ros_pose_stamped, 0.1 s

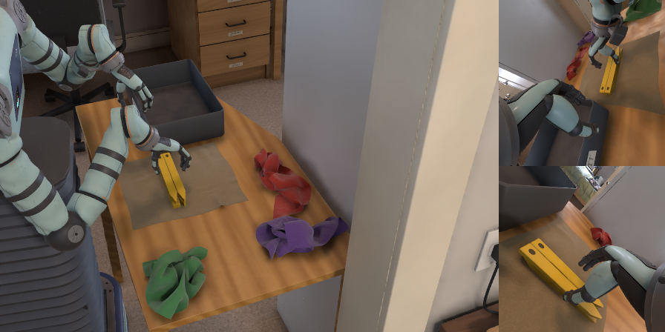R 424 -55 851, 0 0 -100, 99 15 0, 53, tips 13 6 105, 18 72 105, 3 72 106. L 352 116 941, 0 0 -100, -87 50 0, 50, tips 13 -8 104, 18 -71 106, 4 -71 105. Base. Camera 367 -1332 1877, 16 76 -63, 98 -20 0
right_pose: {position: {x: 0.4242, y: -0.0554, z: 0.8512}, orientation: {x: -0.652, y: -0.758, z: -0.001, w: 0.001}}
right_gripper: {position: 0.0534}
right_thumb: {thumb_x: 0.0125, thumb_y: 0.0062, thumb_z: 0.1046}
right_index: {index_x: 0.0182, index_y: 0.0721, index_z: 0.1054}
right_middle: {middle_x: 0.0032, middle_y: 0.0723, middle_z: 0.1055}
left_pose: {position: {x: 0.3523, y: 0.1157, z: 0.9410}, orientation: {x: 0.502, y: -0.865, z: 0.001, w: 0.002}}
left_gripper: {position: 0.0504}
left_thumb: {thumb_x: 0.0125, thumb_y: -0.0081, thumb_z: 0.1044}
left_index: {index_x: 0.0175, index_y: -0.0712, index_z: 0.1056}
left_middle: {middle_x: 0.0035, middle_y: -0.0712, middle_z: 0.1054}
base: {forward: 0.0000, left: 0.0000, turn_left: 0.000}

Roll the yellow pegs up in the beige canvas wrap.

right_pose: {position: {x: 0.4189, y: -0.0648, z: 0.8558}, orientation: {x: -0.608, y: -0.794, z: -0.001, w: 0.001}}
right_gripper: {position: 0.0551}
right_thumb: {thumb_x: 0.0127, thumb_y: 0.0054, thumb_z: 0.1046}
right_index: {index_x: 0.0182, index_y: 0.0731, index_z: 0.1054}
right_middle: {middle_x: 0.0033, middle_y: 0.0730, middle_z: 0.1055}
left_pose: {position: {x: 0.3520, y: 0.1146, z: 0.9405}, orientation: {x: 0.498, y: -0.867, z: 0.001, w: 0.003}}
left_gripper: {position: 0.0513}
left_thumb: {thumb_x: 0.0126, thumb_y: -0.0071, thumb_z: 0.1044}
left_index: {index_x: 0.0176, index_y: -0.0710, index_z: 0.1056}
left_middle: {middle_x: 0.0035, middle_y: -0.0722, middle_z: 0.1054}
